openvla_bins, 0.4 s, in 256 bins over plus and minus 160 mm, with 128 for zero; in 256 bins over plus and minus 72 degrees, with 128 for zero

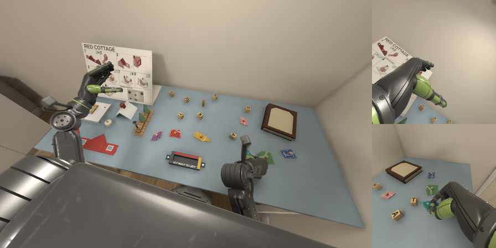R 267 138 544, 11 -5 99, 98 17 -10, 1, tips 15 35 124, 16 58 126, 7 44 64, -10 41 57, -21 40 52. L -274 -178 488, 88 -39 26, 44 88 -18, 96, tips 15 12 123, 21 -106 124, 4 -106 125, -13 -107 122, -28 -104 102. Base. Camera 608, 0 -56 -83

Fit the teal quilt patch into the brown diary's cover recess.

196 79 159 128 115 109 0 129 131 127 129 125 127 128 129 128 128 129 128 128 128 128 128 128 128 128 128 128 255 128 128 128 128 128 128 128 128 128 128 128 128 128 128 128 128 128 128
